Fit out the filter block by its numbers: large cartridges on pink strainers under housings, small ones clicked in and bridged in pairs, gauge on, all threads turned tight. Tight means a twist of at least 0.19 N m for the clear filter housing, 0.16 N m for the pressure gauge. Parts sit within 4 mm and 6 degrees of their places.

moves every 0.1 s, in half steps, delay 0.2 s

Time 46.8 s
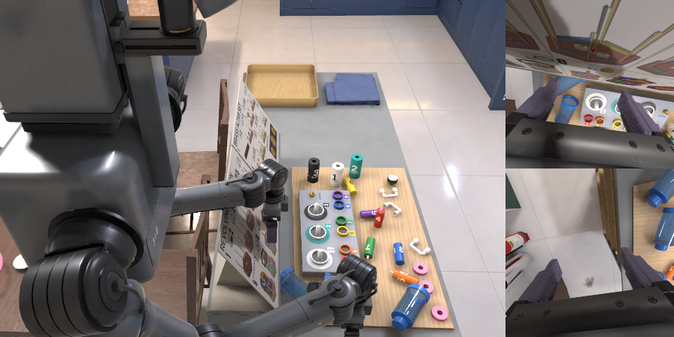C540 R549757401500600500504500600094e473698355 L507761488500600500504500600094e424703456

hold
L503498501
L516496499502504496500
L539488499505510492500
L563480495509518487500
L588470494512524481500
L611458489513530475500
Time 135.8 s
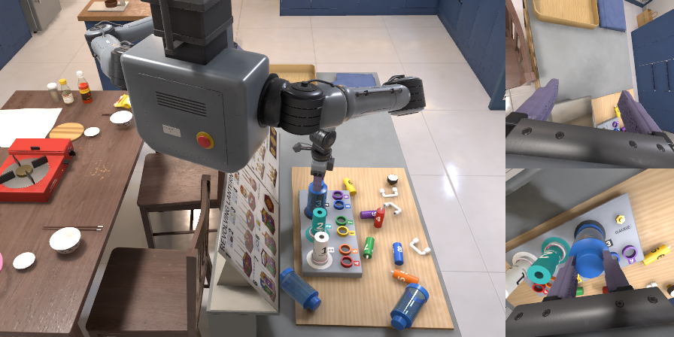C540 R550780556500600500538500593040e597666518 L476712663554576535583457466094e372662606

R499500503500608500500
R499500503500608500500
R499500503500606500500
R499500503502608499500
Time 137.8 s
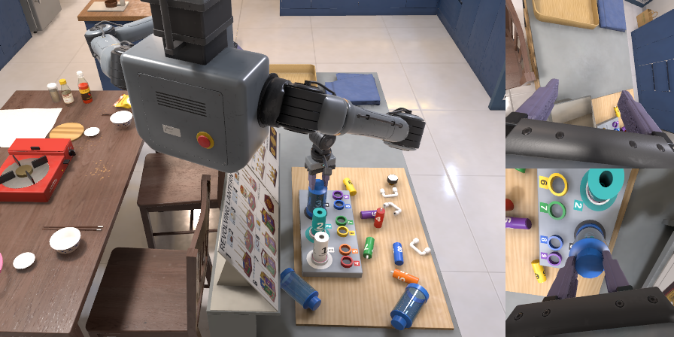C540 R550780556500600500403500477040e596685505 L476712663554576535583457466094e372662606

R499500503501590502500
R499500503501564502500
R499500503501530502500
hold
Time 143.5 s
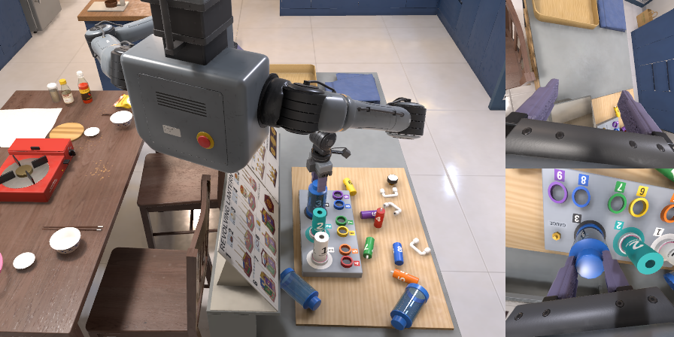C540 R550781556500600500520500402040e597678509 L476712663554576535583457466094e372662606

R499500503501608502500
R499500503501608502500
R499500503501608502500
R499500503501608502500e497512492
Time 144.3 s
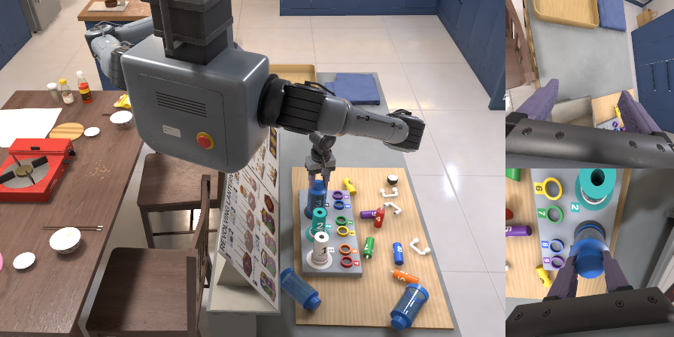C540 R550781555500600500401500487040e596685504 L476712663554576535583457466094e372662606

R499500503501580502500e497506495
R499500503501548502500
hold
R499500503501502502500
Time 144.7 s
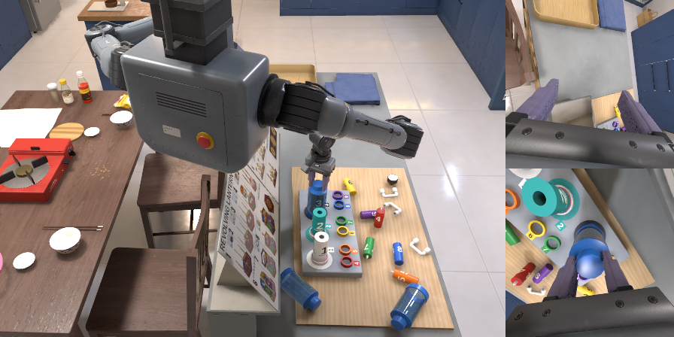C540 R550781555500600500417500555040e595688502 L476712663554576535583457466094e372662606

hold
R499500503501500502510
hold
hold
hold
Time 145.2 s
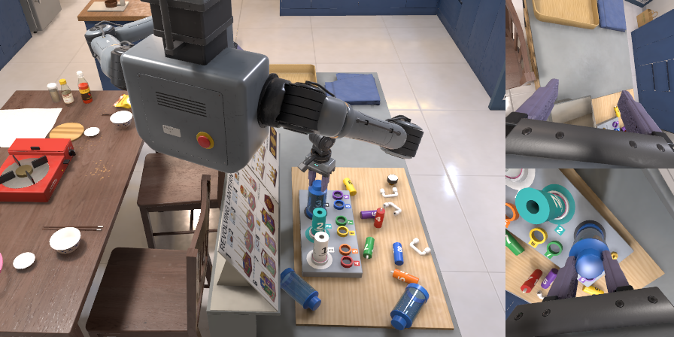C540 R550781555500600500421500562040e594688502 L476712663554576535583457466094e372662606

R500500500500494500500
R500500500500466500500
R500500500500434500500
R501500497500414500500
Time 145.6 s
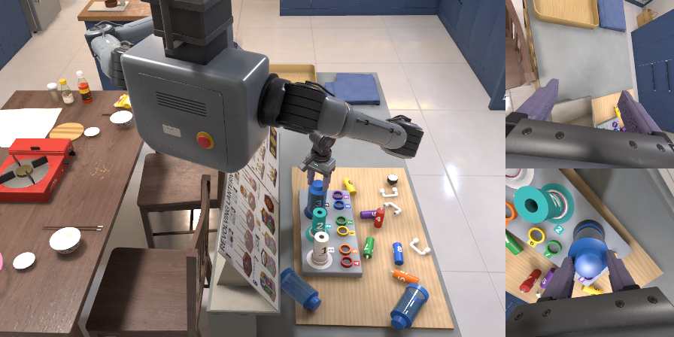C540 R550781556500600500420500560050e595688502 L476712663554576535583457466094e372662606

R499500498500402500500
R500500500500396500500e506482513
R500500500500396500500
R500498500500396500500
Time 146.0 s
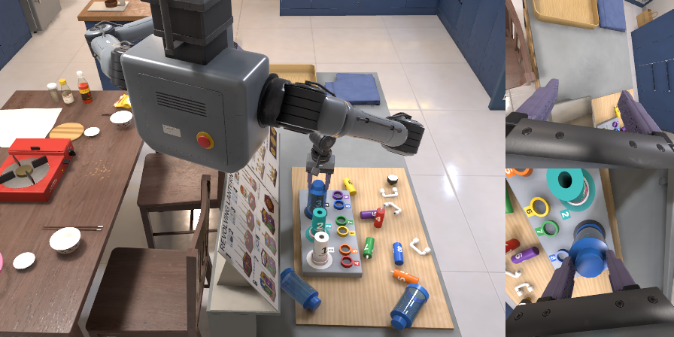C540 R550781556500600500400500504050e595687503 L476712663554576535583457466094e372662606

R500500500500396500500
R500500500500396500500
R500500500502396499500e503482512
R500500500502396499500
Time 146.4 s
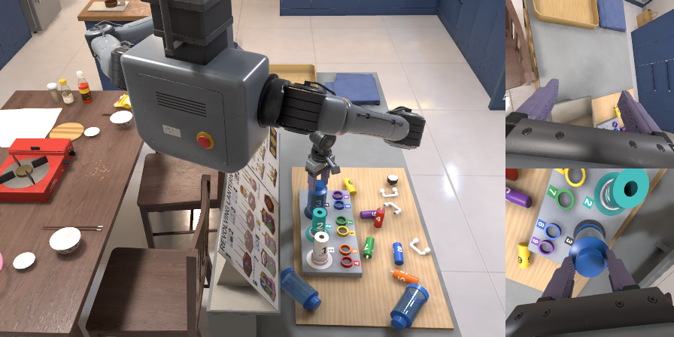C540 R550781556500600500427500432050e596683506 L476712663554576535583457466094e372662606

R500500500500396500500
R500500500500396500500
R500500500500396500500e502480515
R500500500500396500500
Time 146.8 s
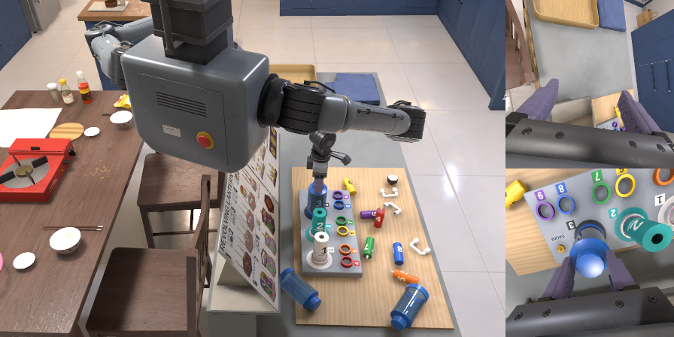C540 R550781556500600500497500400050e597680508 L476712663554576535583457466094e372662606

R501500502500396500500
R500500500502396499500
R500500500502398499500
R499500498500396500500e501478516
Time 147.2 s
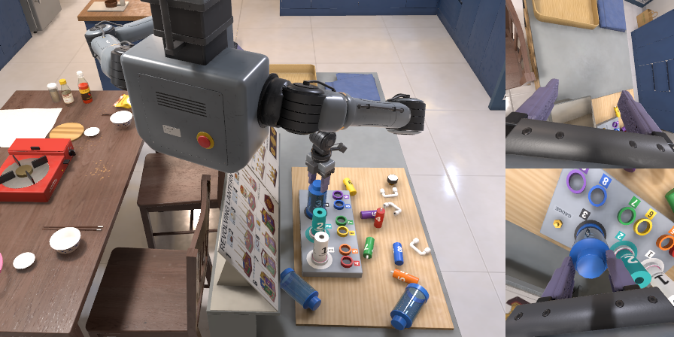C540 R550781556500600500569500428050e597676511 L476712663554576535583457466094e372662606

R500498500500396500500
R501498502500396500500
R500500500500396500500
R500500500500396500500
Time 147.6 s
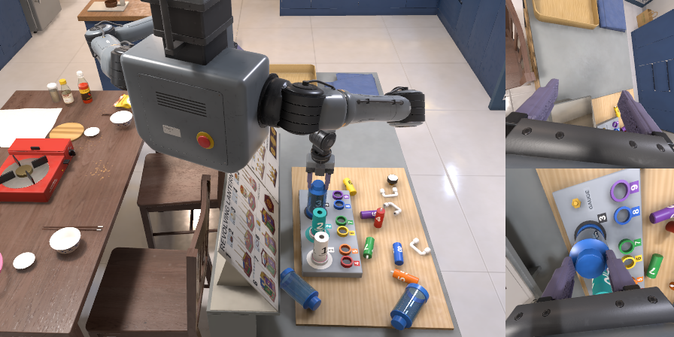C540 R550781556500600500600500498050e597672514 L476712663554576535583457466094e372662606

R500500500500396500500e497474521
R500500500500398500500
R500500500500396500500
R499500498500396500500
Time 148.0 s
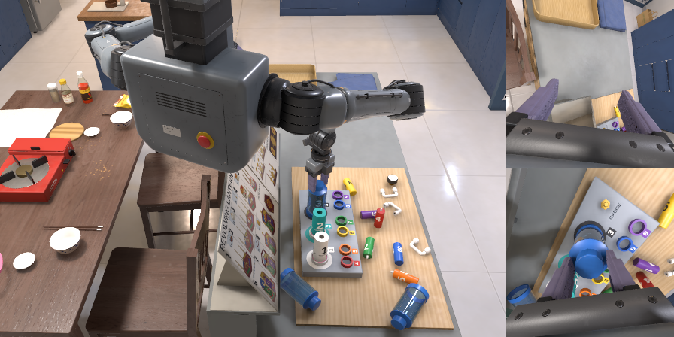C540 R550781556500600500572500570050e597667518 L476712663554576535583457466094e372662606

R500500500500398500485
R500500500500408500500
R500500500500428500500
R500500500500486500500
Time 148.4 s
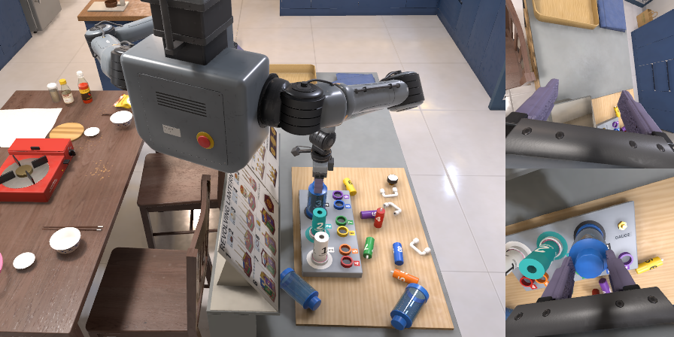C540 R550781556500600500502500600050e596663522 L476712663554576535583457466094e372662606

R500500500500546500500e503506493
R500500500500582500500
R499500503501596502500
R499500503501600502500
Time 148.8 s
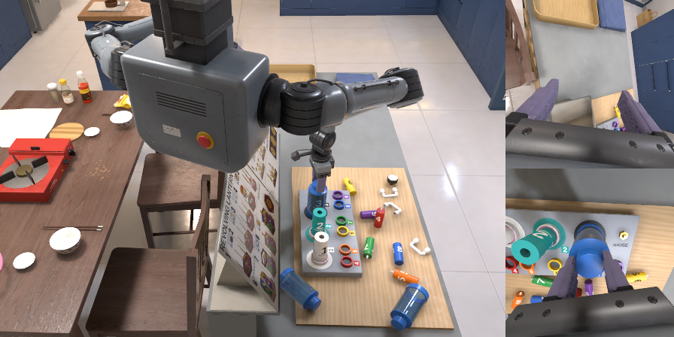C540 R550781556500600500488500599040e595662523 L476712663554576535583457466094e372662606

R499500503500600500494
R499500503500602500500
R499500503500602500500e503516486
R499500503500600500500
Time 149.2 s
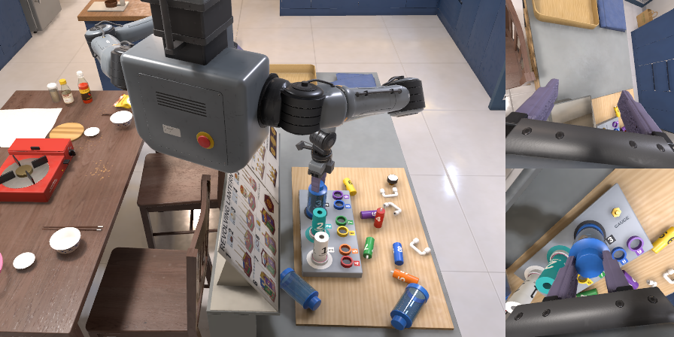C540 R550781556500600500559500581040e597667518 L476712663554576535583457466094e372662606

R499500503500600500500
R499500503500602500500
R499500503500602500500
R499500503500600500500e499514491
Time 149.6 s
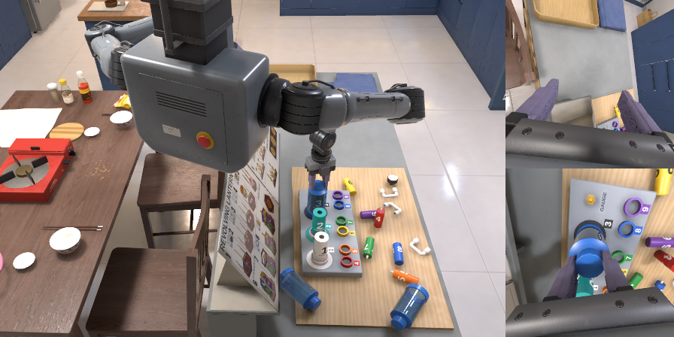C540 R550781556500600500598500518040e597671515 L476712663554576535583457466094e372662606

R499500503500600500500
R499500503500600500500
R499500503500600500500
R499500503500602500500
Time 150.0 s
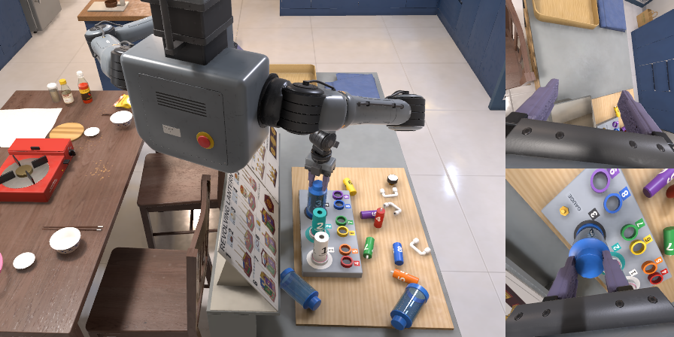C540 R550781556500600500583500444040e597675512 L476712663554576535583457466094e372662606

R499500503500602500500e498516489
R499500503500600500500
R499500503500600500500
R499500503500600500500e499512491
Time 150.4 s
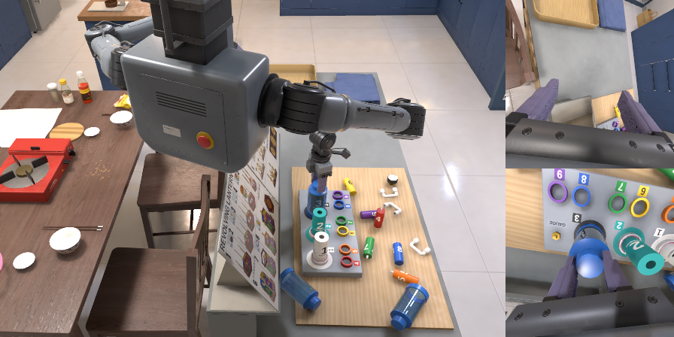C540 R550781556500600500521500402040e597679509 L476712663554576535583457466094e372662606

R499500503500600500500
R499500503500590500500
R499500503501580502500
R499500503501572502500
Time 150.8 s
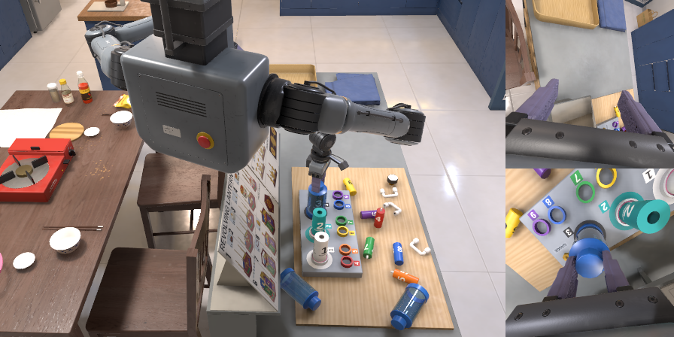C540 R550781556500600500448500414040e596682507 L476712663554576535583457466094e372662606

R499500503501564502500
R501500502500564500500
R500500500500566500504e498504497
R500502500500566500500
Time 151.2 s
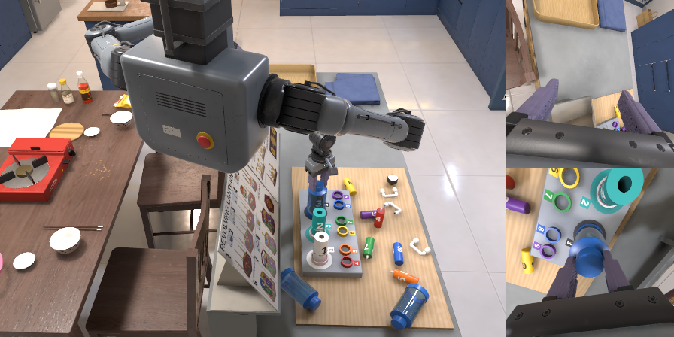C540 R550781556500600500413500451041e596685505 L476712663554576535583457466094e372662606

R500502500498562501500
R500502500498542501500
hold
hold
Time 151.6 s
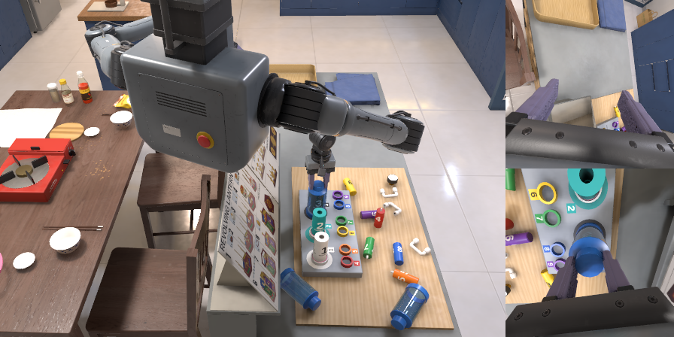C540 R550781556500600500400500494041e595686504 L476712663554576535583457466094e372662606

R499502498500504500504
hold
hold
R499502498500504500510
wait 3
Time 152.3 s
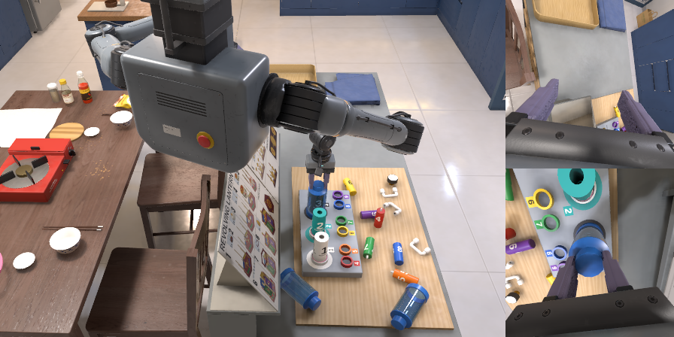C540 R550781556500600500400500500040e595686504 L476712663554576535583457466094e372662606

R500500500
hold
hold
hold
L500474500
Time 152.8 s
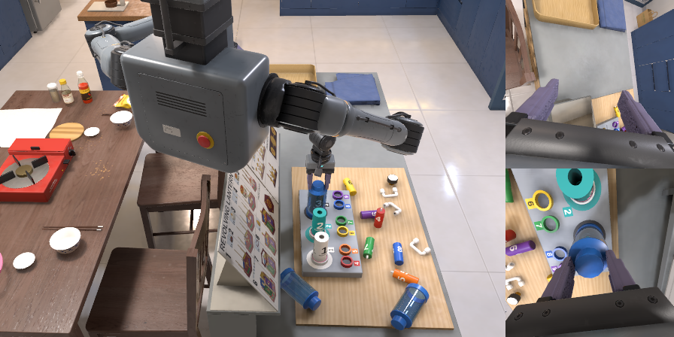C540 R550782556500600500400500502050e595687504 L476712663554576535583457466094e372662606

L500446500
L498440501
L500450500
L502472499
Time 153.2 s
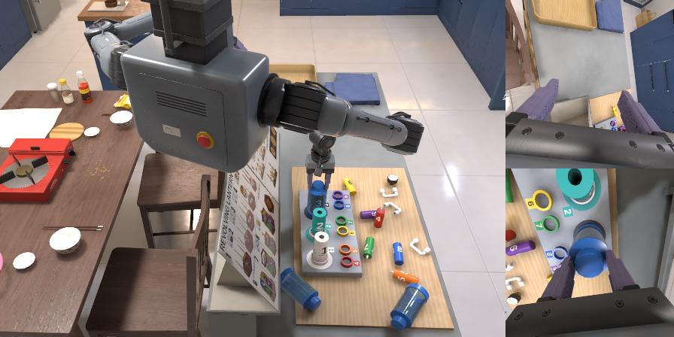C540 R550781556500600500400500502050e595687504 L476705663554576536583457466094e372660606

hold
L500500500
hold
hold
L493512504498498501500
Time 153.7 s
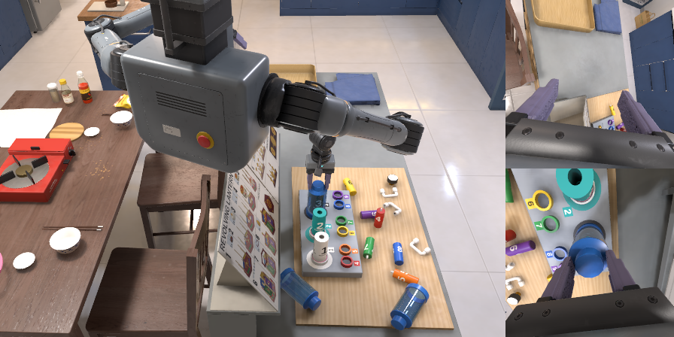C540 R550782556500600500400500502050e595687504 L476700663554576535583457466094e373657607

L480542513498496504500e490500495
L462578522497492507500e486498492
R500500500 L442602527495488508500e481502488
L429610526496488509500e477502486
